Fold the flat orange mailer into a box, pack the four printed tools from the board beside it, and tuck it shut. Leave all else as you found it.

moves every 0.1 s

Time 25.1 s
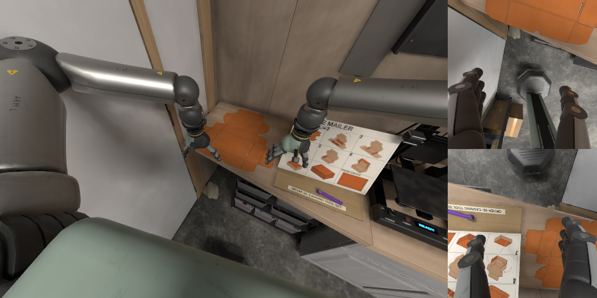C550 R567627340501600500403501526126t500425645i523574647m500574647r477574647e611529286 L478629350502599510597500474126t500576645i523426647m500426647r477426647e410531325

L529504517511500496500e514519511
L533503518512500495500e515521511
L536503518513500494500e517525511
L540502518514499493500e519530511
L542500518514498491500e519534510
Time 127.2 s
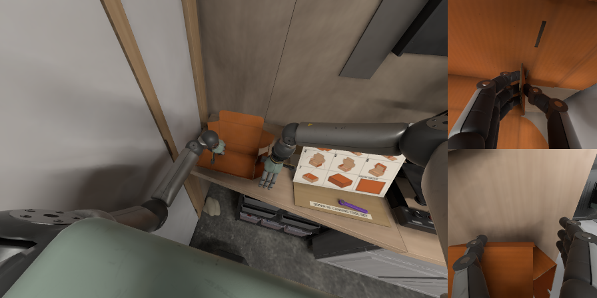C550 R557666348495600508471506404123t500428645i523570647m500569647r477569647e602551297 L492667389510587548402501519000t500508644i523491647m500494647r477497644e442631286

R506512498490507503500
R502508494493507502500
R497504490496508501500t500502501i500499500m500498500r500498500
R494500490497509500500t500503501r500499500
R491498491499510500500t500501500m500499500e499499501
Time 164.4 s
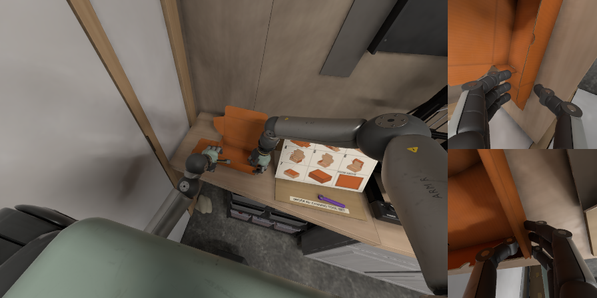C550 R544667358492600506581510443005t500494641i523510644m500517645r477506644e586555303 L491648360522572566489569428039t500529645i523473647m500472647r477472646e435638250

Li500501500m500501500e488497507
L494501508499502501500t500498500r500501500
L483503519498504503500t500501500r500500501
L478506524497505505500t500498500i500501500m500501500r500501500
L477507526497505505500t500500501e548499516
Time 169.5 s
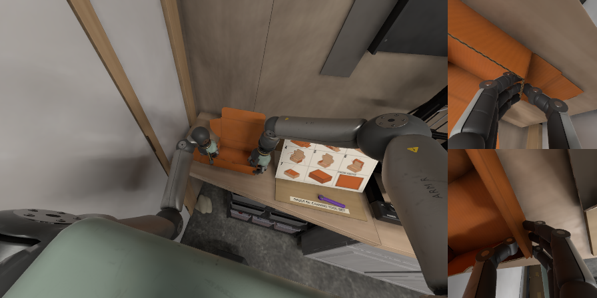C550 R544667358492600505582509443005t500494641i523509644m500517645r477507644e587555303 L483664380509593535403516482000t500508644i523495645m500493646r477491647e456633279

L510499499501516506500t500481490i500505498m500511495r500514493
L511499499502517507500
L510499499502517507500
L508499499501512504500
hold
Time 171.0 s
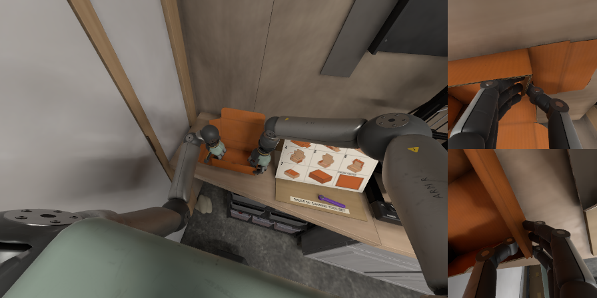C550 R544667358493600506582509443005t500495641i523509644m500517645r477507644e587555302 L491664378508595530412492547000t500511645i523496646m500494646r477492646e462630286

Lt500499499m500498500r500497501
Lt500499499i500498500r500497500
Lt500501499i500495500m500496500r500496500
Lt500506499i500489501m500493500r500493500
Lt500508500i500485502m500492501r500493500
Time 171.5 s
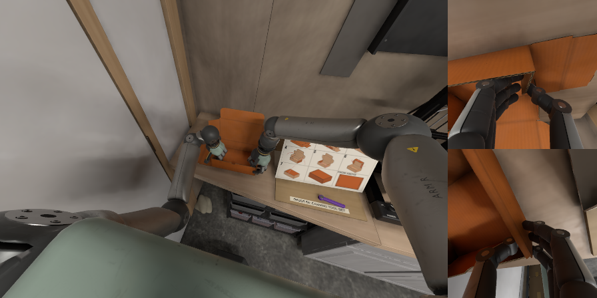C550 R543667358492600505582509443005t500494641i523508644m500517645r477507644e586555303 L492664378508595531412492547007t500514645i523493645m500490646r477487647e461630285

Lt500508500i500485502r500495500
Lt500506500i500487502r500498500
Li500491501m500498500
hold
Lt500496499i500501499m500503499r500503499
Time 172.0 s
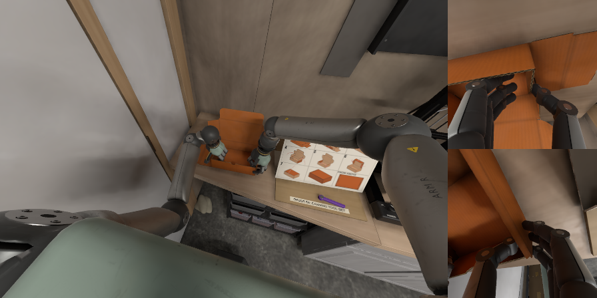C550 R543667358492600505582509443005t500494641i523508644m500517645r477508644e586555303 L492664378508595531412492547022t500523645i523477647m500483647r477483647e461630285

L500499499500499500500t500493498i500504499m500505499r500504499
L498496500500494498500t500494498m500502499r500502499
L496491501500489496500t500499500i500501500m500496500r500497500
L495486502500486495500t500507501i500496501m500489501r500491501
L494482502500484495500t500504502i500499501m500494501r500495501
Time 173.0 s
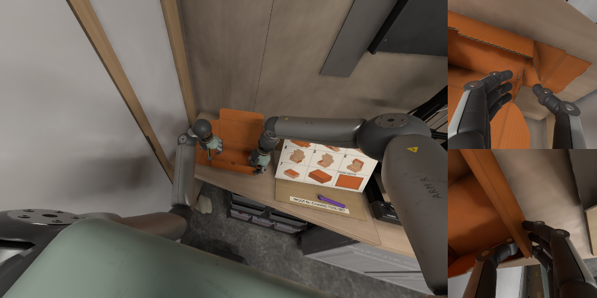C550 R543667358492600505582510443005t500494641i523508644m500517645r477508644e586555303 L485653378510593535401511498037t500528645i523473647m500473647r477473647e467631281

L491502495500483492500t500511500i500489500m500489500r500489500
L492502494500483492500t500510500i500490500m500490500r500490500
L492501494501483492500
L491501494501482492500
L491501495500483492500
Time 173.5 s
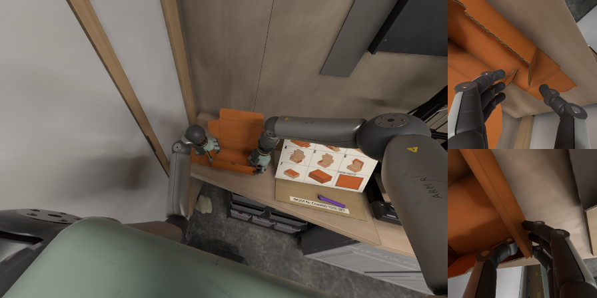C550 R543667358492600505582510443005t500494641i523508644m500517645r477508644e586555303 L481654375512591540409527467059t500539645i523462647m500462647r477462647e464634274

L491502495500483492500
L492502495500483492500
L491501494500483493500
L491501494500482492500
L492501495501483492500
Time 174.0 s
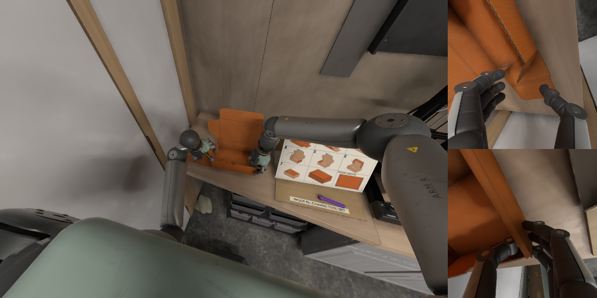C550 R543667358492600505582509443005t500494641i523508644m500517645r477508644e586555303 L476655373513589544430540440060t500539645i523462647m500462647r477462647e460636267

L492502495500483492500
L492501495500483492500
L492502494500483492500
L491502494500483492500
L491501494500482492500
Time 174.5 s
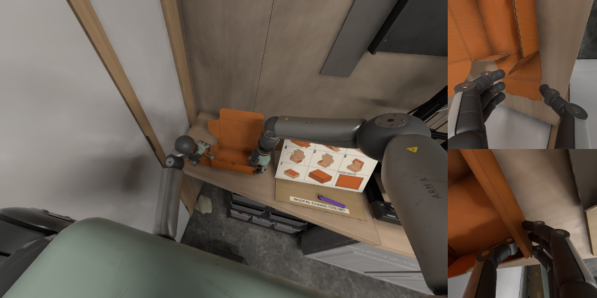C550 R543667358492600505582509443005t500494641i523508644m500517645r477508644e586555303 L471656370511587548460548422060t500539645i523462647m500462647r477462647e455638261

L492501494501482492500
L493501495501484493500
L495501497500491496500
L499500499500497499500
hold
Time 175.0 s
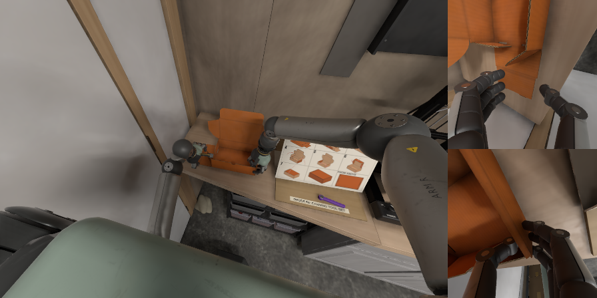C550 R543667358492600505582509443005t500494641i523508644m500517645r477508644e586555303 L469657369509586551480552417060t500539645i523462647m500462647r477462647e449639257

hold
L498510498500499499500
L497521497
L497523498
L500521500t500501500i500499500m500499500r500499500
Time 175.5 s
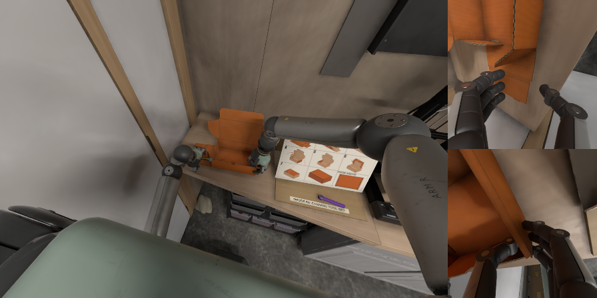C550 R543667358492600505582509443005t500494641i523508644m500517645r477508644e586555303 L468665368509586551481552417060t500539645i523462647m500462647r477462647e445639254

L505513503500500499500e493499505
L511507506499501498500e504499509
L514502508499502497500e512499510
L516500508500502497500t500501500i500499500m500499500r500499500e515500510
L520500505499502496500e516500508
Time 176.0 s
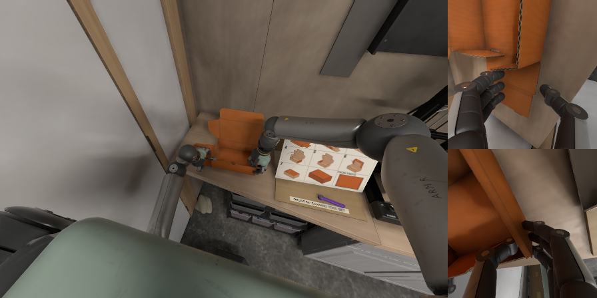C550 R543667358492600505582509443005t500494641i523508644m500517645r477508644e586555303 L474668372514585550481552417061t500540645i523462647m500461647r477461647e447639257

L523500502499503496500t500499500i500501500m500501500r500501500e517499506
L523500498499503496500t500496500i500502500m500502500r500502500e516499502
L521499495499502496500t500491499i500504500m500505500r500505500
L516498495500502497500t500484497i500508499m500508499r500508499
L512497495500502498500t500483497i500509499m500510499r500510499
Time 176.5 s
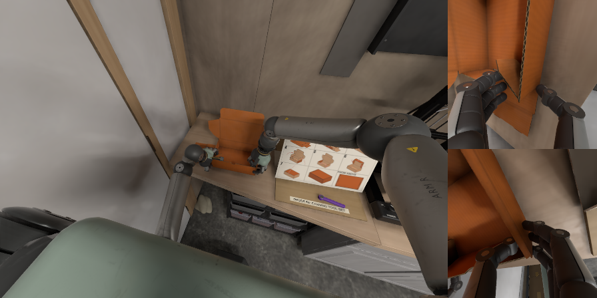C550 R543667358492600505582509443005t500494641i523508644m500517645r477507644e586555303 L485668371522585548481552417046t500531644i523467646m500467646r477467646e455638258

L507498495t500482495i500511498m500511498r500511498
L505498495t500488497m500508499
L504498496t500487497i500513498m500510499r500510499
L504498497t500489497i500512498m500508499r500508499
L504498498t500491498
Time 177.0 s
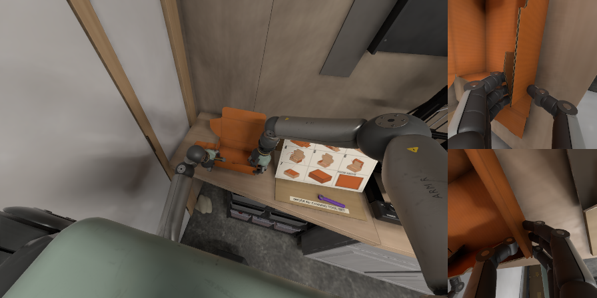C550 R544667358492600505582509443005t500494641i523508644m500517645r477507644e586555303 L487667369523585547481552417017t500515641i523480645m500481644r477481644e455638256

L504498498t500496500i500507499m500504500r500504500
L503498498t500503503i500502501m500500501r500500501
L503498498t500503502m500500501r500500501
L503498498t500501502
L503498498t500498500
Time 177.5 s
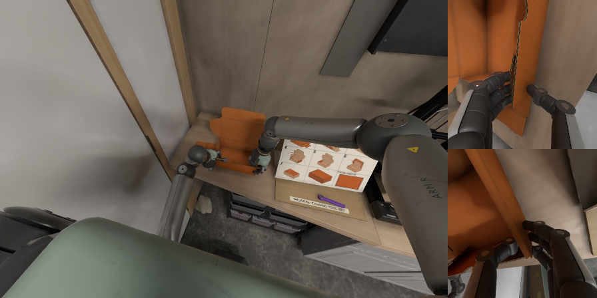C550 R544667358492600505582510443005t500494641i523508644m500517645r477507644e586555303 L489666368523585547481552417017t500516643i523481646m500482645r477482645e455639256

L502498497t500497499i500502499m500501500r500501500
L502498497t500496498i500503499m500502500r500502500
Ri500489495r500493496 L502498497t500494498i500505499m500504500r500505500
L502498497m500504500
L502497499t500498500r500502500
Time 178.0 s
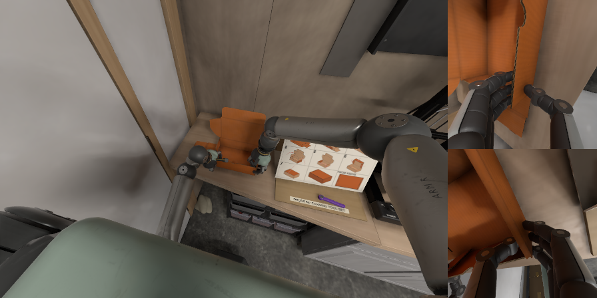C550 R544667358492600505582509443005t500494641i523508644m500517645r477507644e586555303 L490665367523585547481552417008t500511641i523483645m500486645r477486645e454639256

L502496500t500499501i500504500m500502500r500502500
Lt500497499i500505499m500503499r500502499
Lt500497499i500504499m500502499
Lt500495498i500505499
Lt500493497i500506498m500502499r500502499
Lt500491496i500507498m500503499r500503499
Lt500490495i500508497m500504499r500504499
Lt500489495i500509497m500506499r500504499
Lm500506498
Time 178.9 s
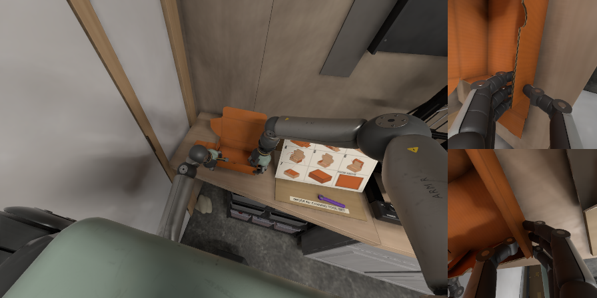C550 R544667358492600505582509443005t500495641i523508644m500517645r477507644e586555303 L490665367523585547481552416004t500509641i523485646m500488645r477491644e455639256

L501499499500501500500t500486494i500512496m500508498r500505499
L500497498500503500500
L499494496500504500500t500490496i500510497m500506498r500503499
L499491497502503499500t500497499i500504499m500502499r500501500
L499489500504501499500t500500499i500502500m500501500r500500499
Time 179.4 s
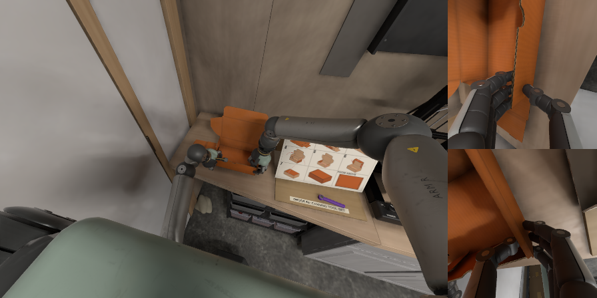C550 R544667358492600505582509443005t500495641i523509644m500517646r477507644e586555303 L490662366525584547478552418004t500509642i523484647m500488645r477492644e460638254

L499485500506500499500i500501499m500500499r500499500
Rr500493498 L499479500508500498500i500503498m500502499r500500499
L500472500511500496500i500502498m500501499
L501469501513499496500t500500499i500501499m500499500r500498500
Ri500487494m500485494 L496481500508496496500t500504500i500497499m500495500r500494501
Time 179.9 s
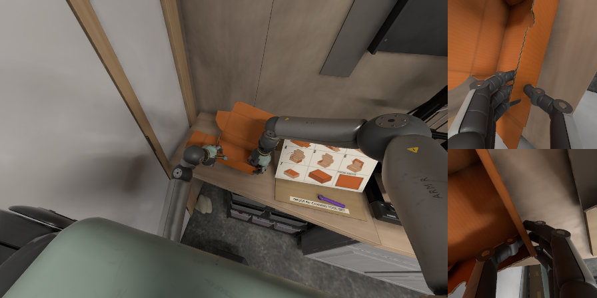C550 R544667358492600505582510443004t500496640i523510645m500517646r477507643e586555303 L491650366528574561481566428007t500511642i523482647m500487645r477491643e455639250

L490497498502492495500t500511501i500492499m500490500r500488502
L486508497500489493500t500518502i500487499m500487500r500485502
L483512496501487491500t500518503i500487500m500485501r500484502
L481513497501486490500t500516502i500487500m500486501r500484501
L480513499501487490500t500514501i500486500m500487501r500485501
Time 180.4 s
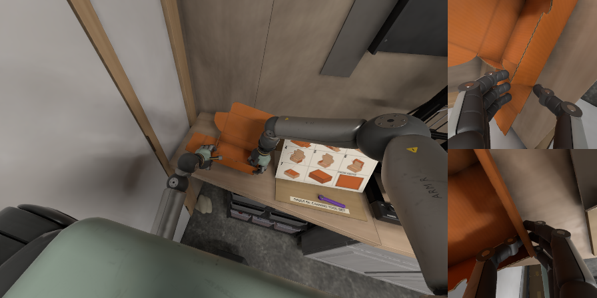C550 R543667358492600505582510443004t500496640i523509644m500517646r477507644e586555303 L483653366525569568506569428042t500530644i523467646m500470646r477472646e449639242

L480514501501487489500t500514501i500484500m500489501r500486501
L480513502500487488500t500513500m500489500r500487500
L479512503499488488500t500513500i500491500m500489500r500488500
L478512504499488488500t500513500i500492501m500488500r500488500
R501506497501500502500 L477511505500488488500t500513500i500491500m500488500r500488500e499500500
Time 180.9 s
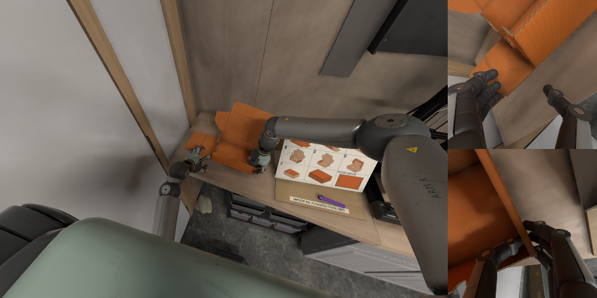C550 R543667358492600505582510443004t500496640i523509644m500517646r477507643e586555303 L473659367524564573534565432074t500546645i523451646m500455647r477454647e457638236

R503505497501500504500i500486494m500484494r500495499 L476510506500488488500t500513500i500490500m500488500r500488500e489501502
R504505496501500504500 L475508507499489487500t500513500i500490500m500489500r500489500e493501505
R505505496501500504500 L476508507499489486500i500494500r500491500
R505505496501500504500 L478508508500489486500r500494500
R506505496501501504500 L482509507500490487500t500502500r500496500
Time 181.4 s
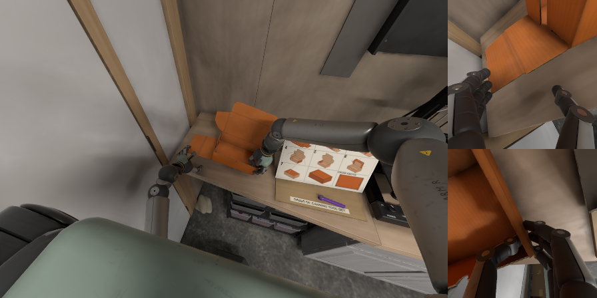C550 R544667358484598507581517444004t500495640i523509644m500517646r477507644e593556300 L458665372523558578566550444107t500563645i523438647m500438647r477437647e455638238

L488509505499492490500r500499500
R503505497500500501500 L494507504500493493500r500502500
R503505497 L498504502500496496500
hold
Lr500501500
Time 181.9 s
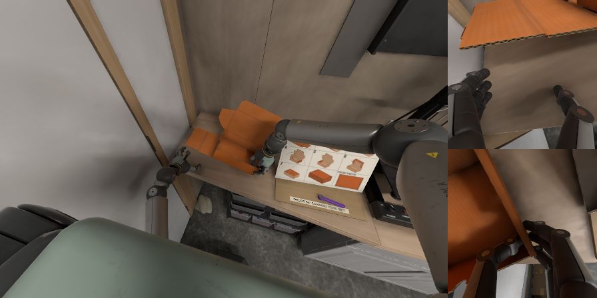C550 R545667358482598508580519443004t500496640i523509644m500517646r477506644e595556300 L454669374522556580577541451108t500564645i523438647m500438647r477437647e457638240

hold
hold
L497500510
L495500519500499500500
L498500521
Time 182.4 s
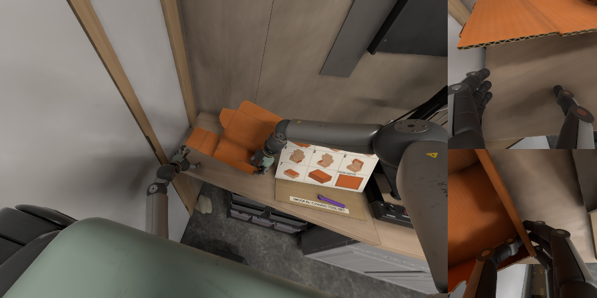C550 R545667358481598508580520443004t500496640i523509645m500517646r477506644e594556300 L453669378521556580577541451108t500564645i523438647m500438647r477438647e456639244

R500504498500500499500 L503499518
R498505498499500495500t500519489i500485493r500496499 L503499510
R496506499498500491500
R494508499497500489500
R494510499497500488500
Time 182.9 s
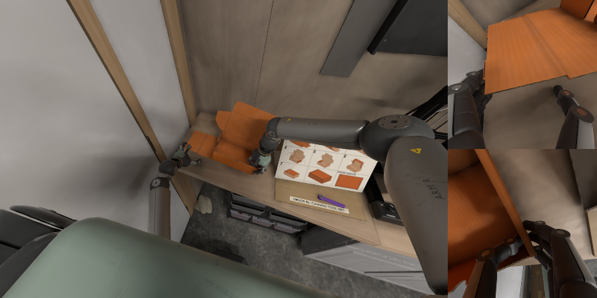C550 R543667358492600505582510443004t500496640i523509644m500517646r477507644e586555303 L454669383521556580577541451108t500564645i523438647m500438647r477438647e456639249

R495511499497500488500i500488495m500485494r500492496
R496513499497500488500 L501500500
R497514499497500489500
R496515499497500491500
R496515499497500492500e468520500
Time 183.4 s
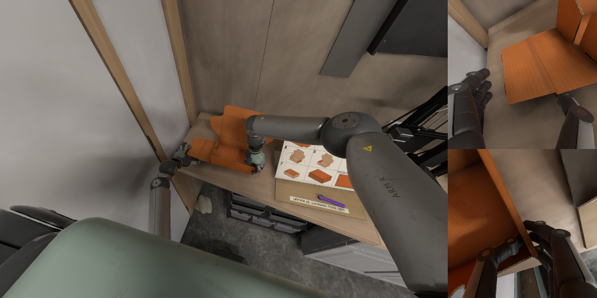C550 R542668360513599500581490443003t500497639i523510645m500518646r477507643e567557307 L454669384521556580577541451108t500564645i523438647m500438647r477438647e456639250

R496515498498500494500e475521500
R497514498499499497500e486516499
Lt500500499
hold
hold
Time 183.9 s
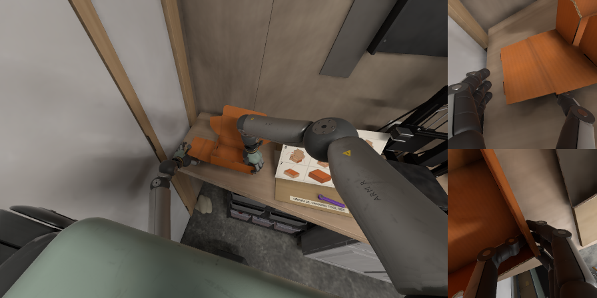C550 R541668360519598498581483443003t500499639i523511645m500519646r477508643e560560307 L454669384521556580577541451108t500563645i523438647m500438647r477438647e456639250

R497514498 Lt500501500
R496514498
R495513498 L502500501
R494513498 L503499502
L505496502
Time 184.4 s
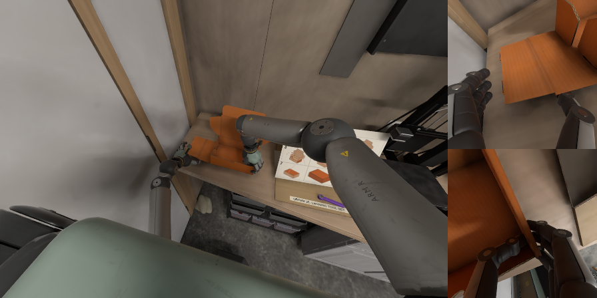C550 R540668360520598498580482443003t500500638i523512645m500520646r477509643e559561307 L454668384521556580577542451108t500564645i523438647m500438647r477438647e456639250

L506494501t500499500i500501500r500501500
L507493500499500499500t500497501
L508493500498500498500t500492502i500504501m500503501r500503501
L508494500497500497500t500483502i500509501m500508501r500508501
L508496499496499496500t500481501i500510501m500509501r500510501
